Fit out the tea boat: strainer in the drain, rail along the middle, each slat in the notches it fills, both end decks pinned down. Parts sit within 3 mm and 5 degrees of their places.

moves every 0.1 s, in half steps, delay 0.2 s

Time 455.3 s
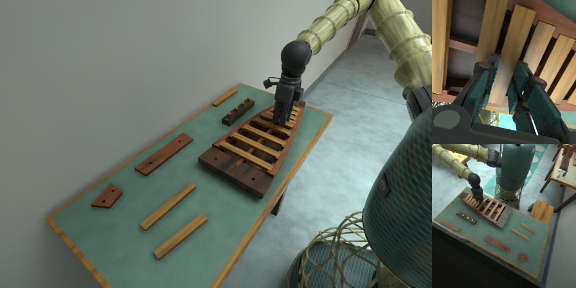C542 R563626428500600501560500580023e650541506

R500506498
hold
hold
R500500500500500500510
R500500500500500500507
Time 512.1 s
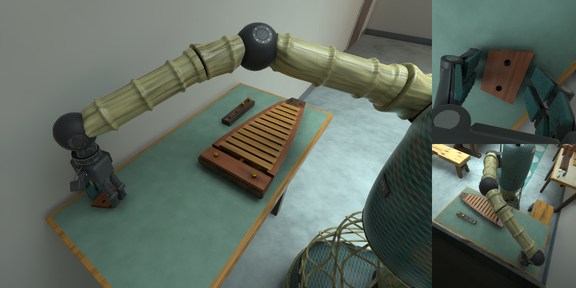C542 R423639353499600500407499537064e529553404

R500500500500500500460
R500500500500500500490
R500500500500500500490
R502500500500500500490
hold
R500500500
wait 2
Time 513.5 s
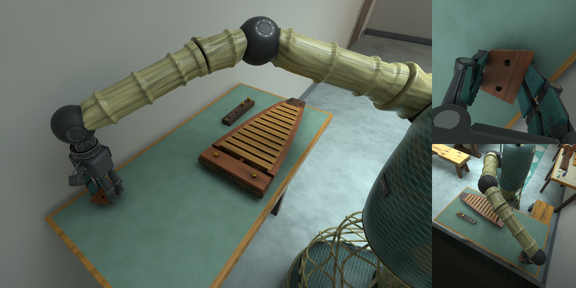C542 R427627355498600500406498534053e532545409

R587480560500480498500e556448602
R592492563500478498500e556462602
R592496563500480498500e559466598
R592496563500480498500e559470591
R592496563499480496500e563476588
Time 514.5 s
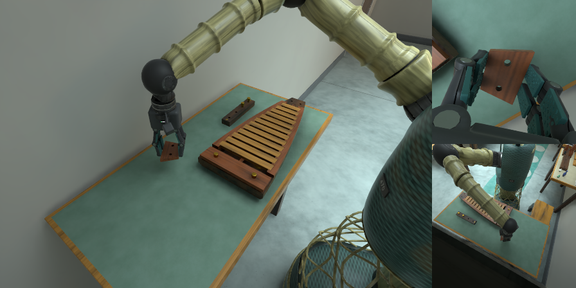C542 R473621387498600500400498499053e566525459

R592500563500480498500e580500574
R593498565502478498500e584504571
R594498565502478498500e587506569
R592498563500480498500e588510564
R590498562500480498500e593516565
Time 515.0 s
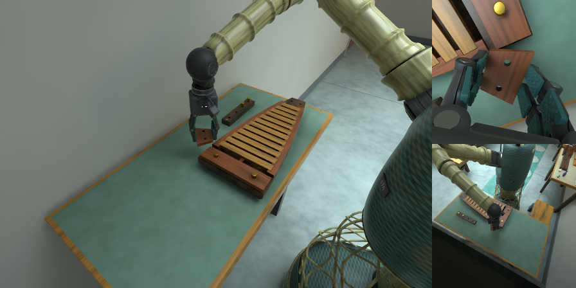C542 R498621405498600500402498479053e589525479

R592498563502480498500e596522563
R592500563502480498500
R590498564500478498500
R592498563500478498500
R592498563502480498500e612550551
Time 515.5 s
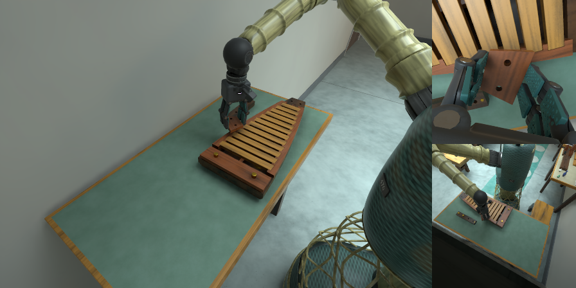C542 R523620422499600499408498461053e617531496

R592498563502480498500
R592500561502480498500
R592500561502480498500
R592498563502480498500
R590498564502480498500
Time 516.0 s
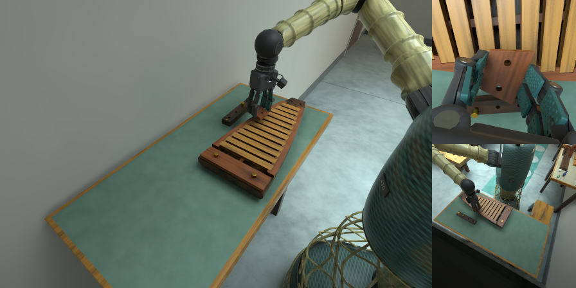C542 R548620439499600499417498444053e650548509

R587498560502480498500
R585500559502480498500
R584500557502480498500
R580502556502482498500
R573506551502484498500
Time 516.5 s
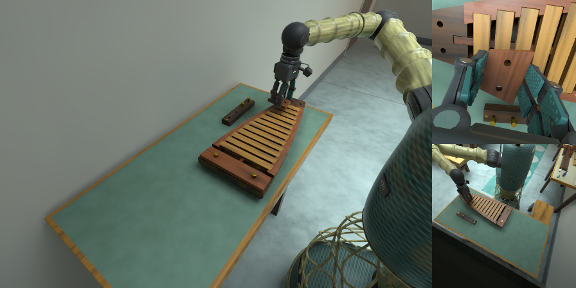C542 R572620456499600498429498429053e682581511

R558514540502486498500e560584476
R543518527502490498500e547548479
R526516517503494497500
R512514508
hold
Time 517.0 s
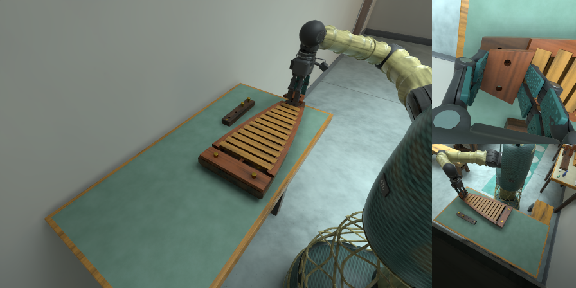C542 R588623468499600499439499421053e697603506

R502504500
hold
hold
hold
R500502500
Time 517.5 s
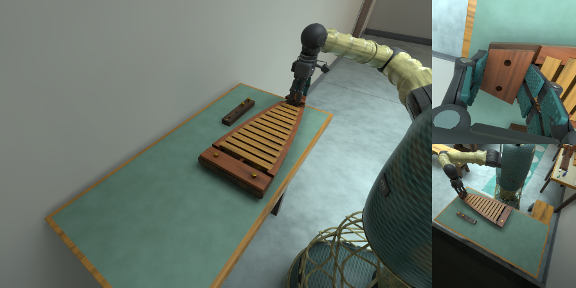C542 R589625468500600500439500421053e698604505

R500506498
R500508498
R500508500
R500508500
R500508498
R500508498
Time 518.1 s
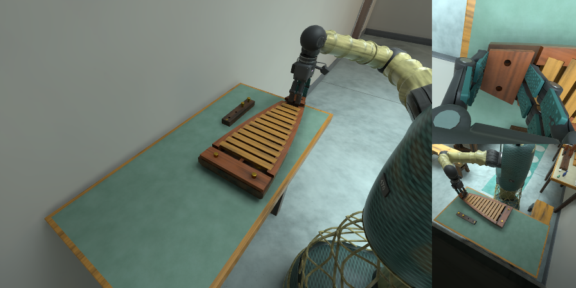C542 R589627468500600499439500421053e698605505

R500508498
R500506500
hold
hold
R500500498500498500510
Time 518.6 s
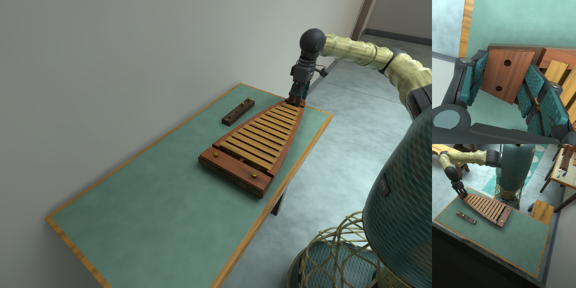C542 R589629468500600499439499421053e699606504

R500500498500498500506
R500500498500500500500
hold
R498494498
R498482498
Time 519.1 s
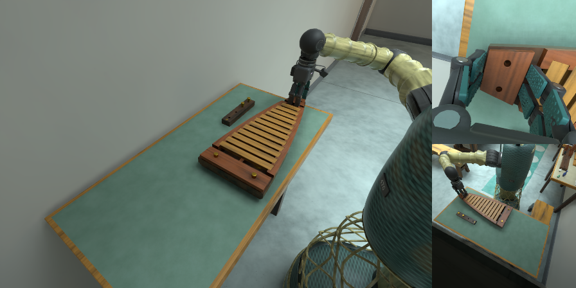C542 R589629468500600499440499420059e699606504

R486472501500502500500
R457468508500508500500
R429472512500512500469
R411482514500514500500
R403490516500514500500
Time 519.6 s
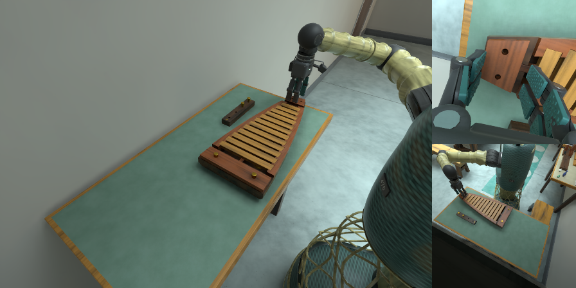C542 R583623470500600499437499423059e690594509

R402496518500514500500
R405500517500514502500
R413502513500514502500
R419502514500514502500
R429508512500512502500
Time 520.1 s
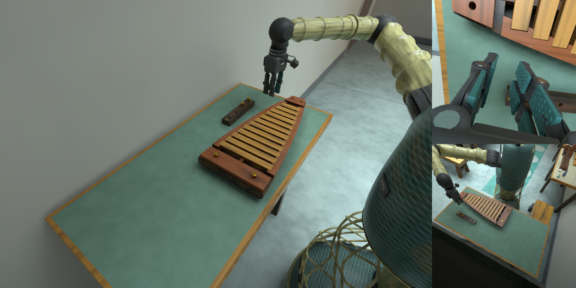C542 R555621474501600499426500433028e668567512

R441512509500510502500
R457514508500506502500
R470514505500504502500e475494499
R484514504
R494510501
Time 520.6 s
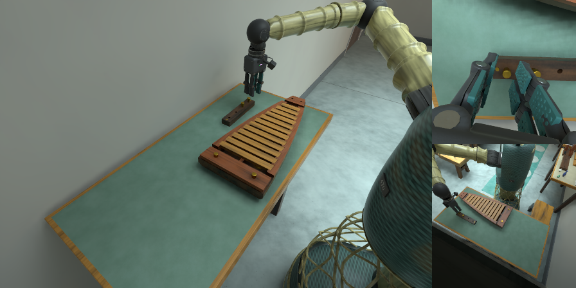C542 R540624477501600499421500439028e654557511

hold
hold
hold
hold
R500512498
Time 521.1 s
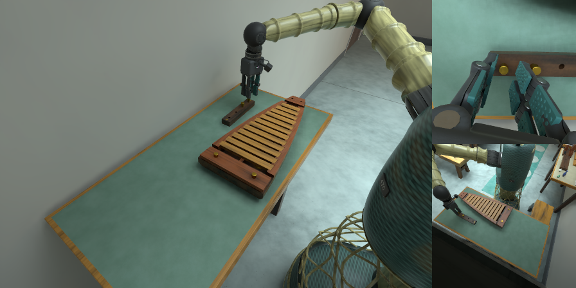C542 R539626477500600499421500439028e654558511

R500524498
R500526500
R500520500
R500512498
hold
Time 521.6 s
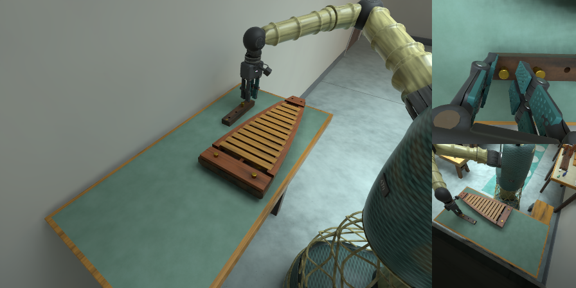C542 R539631477500600499421500439028e653559512

hold
R500498500500500500472
hold
R500500498
hold
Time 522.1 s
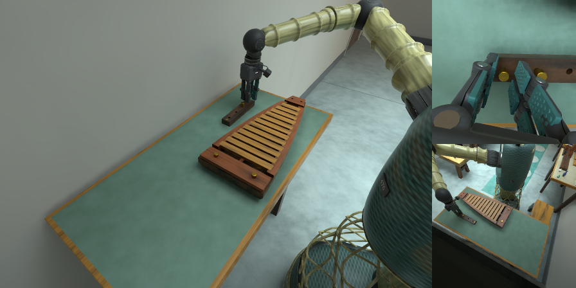C542 R539631477500600499421499439010e653559512

hold
hold
R500484498
R502466500
R508436498
R518416496
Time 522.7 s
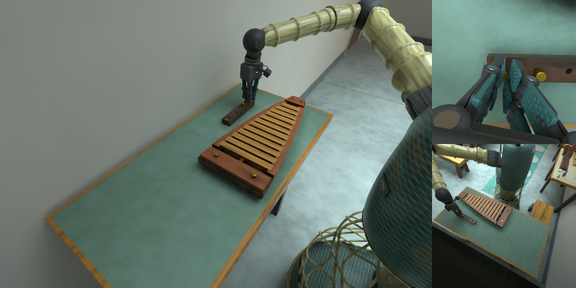C542 R539629477500600499421499439009e654558511

R545418492
R574436490e564540504
R594466489
R604492487
R603506485
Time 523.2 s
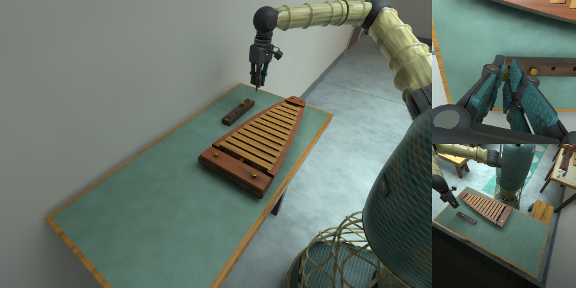C542 R554610476499600499421499439009e669565512

R597512486
R585516487
R575518489
R559520491
R541522493
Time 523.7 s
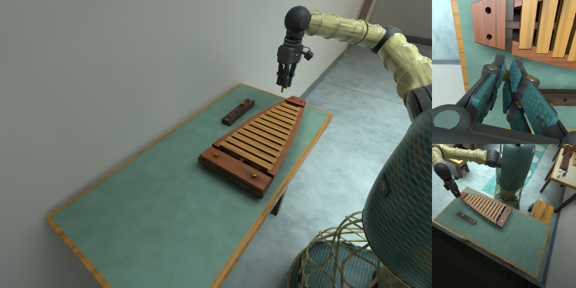C542 R579614472499600499421499439009e688591509

R523518495
R512512497
R504506499
hold
hold
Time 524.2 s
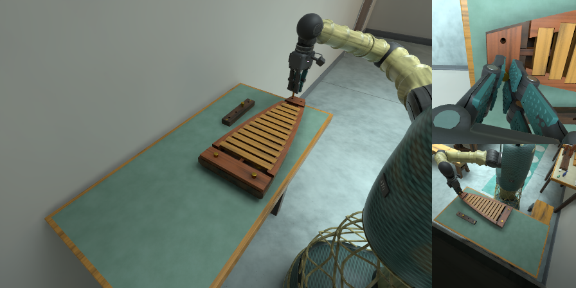C542 R585618472500600499421499439009e693600507

hold
R500500498502500502500
R500502498507500503500
R502506500507500503500
R502508498
R500508498500500502500
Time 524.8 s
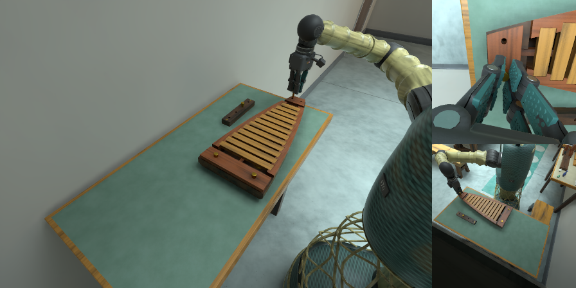C542 R585619472499600502421500439009e694600507

R500508498
R500510498
R500510498
R500508500
R500508500
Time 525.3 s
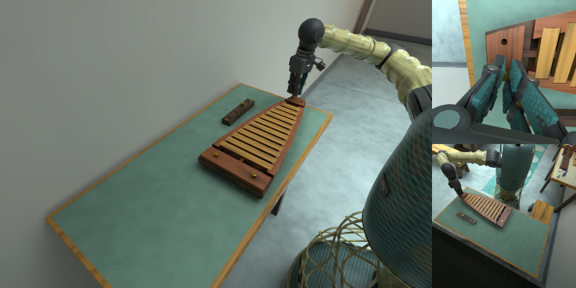C542 R585622471498600502421500439009e695602507

R500508498
R500508498
R500510498
R500510498
R500508500
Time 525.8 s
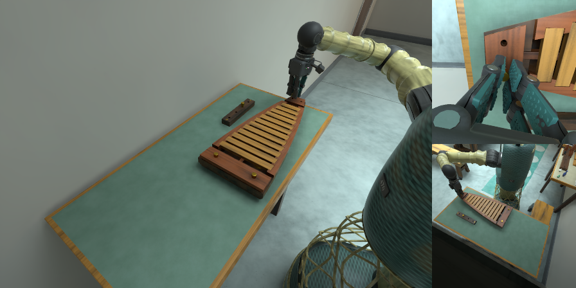C542 R585624471498600502421500439009e695603506

R500508500
R500506498
hold
hold
hold
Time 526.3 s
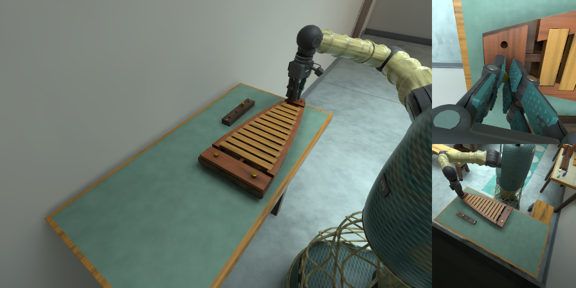C542 R585626471498600502421500439009e696603506

R500500500500500500512
hold
hold
hold
R500492498
R500478498
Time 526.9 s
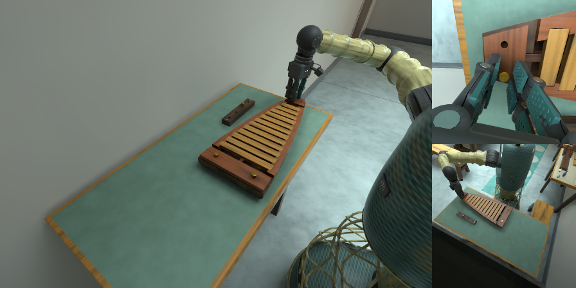C542 R585626471498600502421500439021e696603506

R479468499
R445466494
R416476492500500498507
R402488491498500498500
R395498491
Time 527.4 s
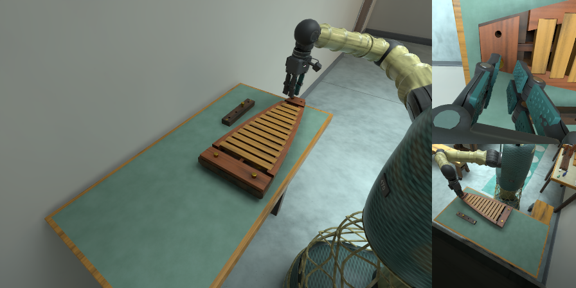C542 R575620471499600502421500439023e685587510

R395504491498500500500
R402506491
R408506492498502502500
R418508492e420444491
R427512494498500500500e426462492
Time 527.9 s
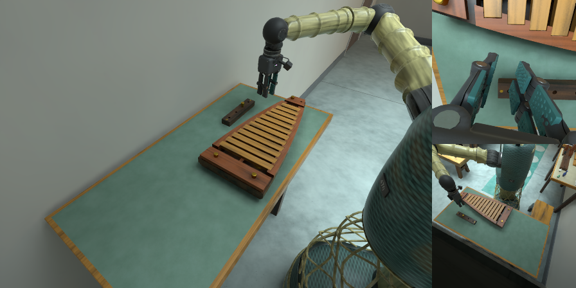C542 R550620469500600501420501439028e659557511

R439516495
R454518496
R470516496
R485514497
R493508497
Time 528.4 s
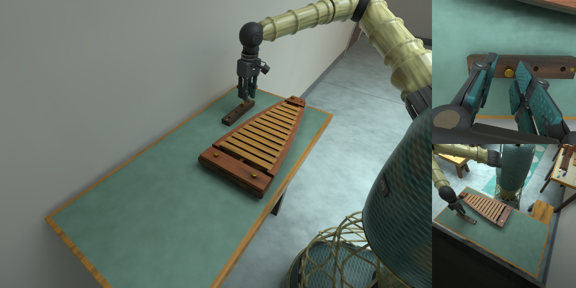C542 R532624467501600500420501440028e643550509

hold
R500500500
hold
hold
R500512498
R500522498
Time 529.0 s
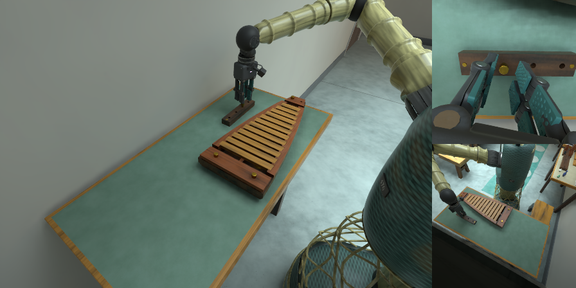C542 R531626467500600500420500440028e643550509

R500526500
R500522500
R502512498
hold
hold
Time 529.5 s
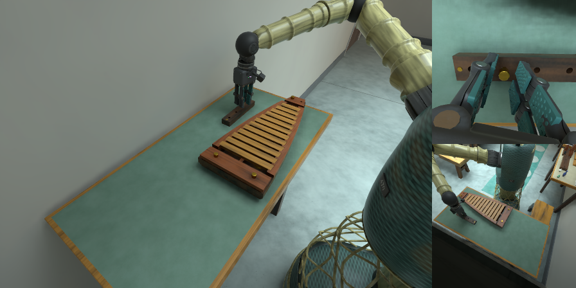C542 R531632467500600500420500440028e642551509

R500498500500500500472
hold
hold
hold
hold
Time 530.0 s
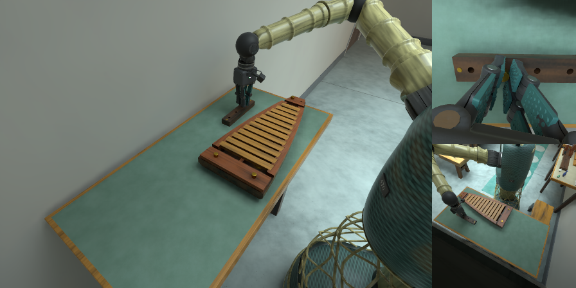C542 R531631467500600500420500440009e642551509

hold
R500484498
R500466498
R508440498
R522426497e531496501
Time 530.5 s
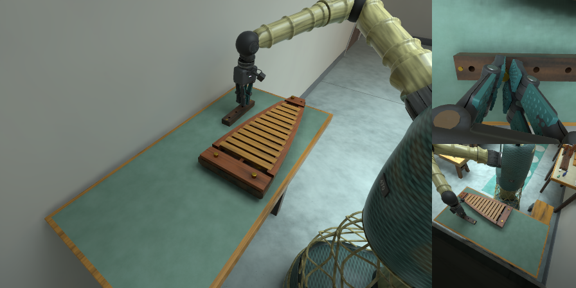C542 R532626467500600500420500440009e642550509

R559440497e561522509
R594468497e591550514
R610484496
R610488496
R609488494
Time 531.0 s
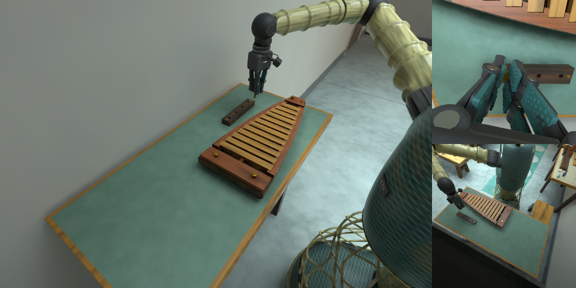C542 R550615467499600500420499440009e662559511

R609488494
R608490496
R602494496
R591502496e564596482
R577510497e557576479
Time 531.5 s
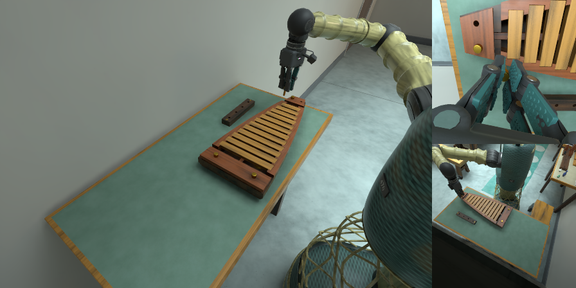C542 R579612466499600499420499440009e686589510

R556520496e545560482
R538524496e533538484
R518522498e523514491
R508516498e513502495
Re508500498
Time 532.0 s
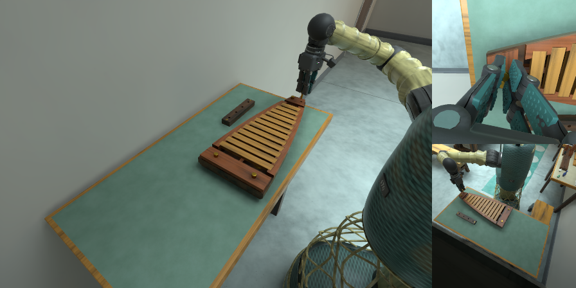C542 R593618465500600499420500440009e698603505

hold
hold
hold
R500502500502500502500
R500504500505500503500
R500506498505500503500
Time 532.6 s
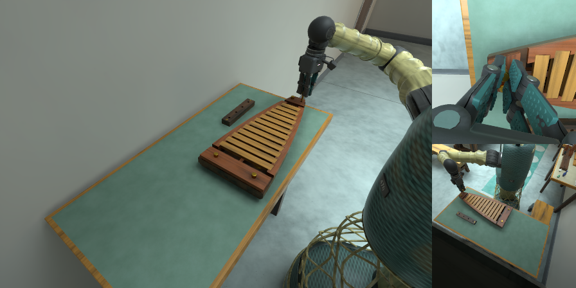C542 R593618465500600500420500440009e699603505

R500508498
R500508500
R500508500
R500508498
R500508498
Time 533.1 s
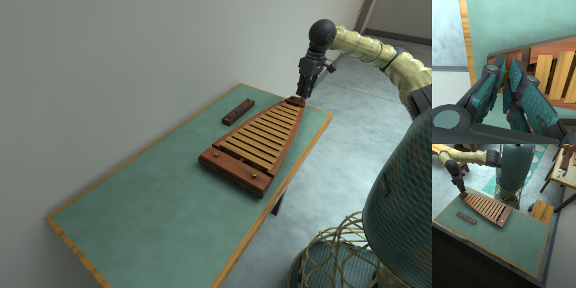C542 R593621466498600502420500440009e700604504

R500508498
R500510498
R500510498
R500508498
R500508500
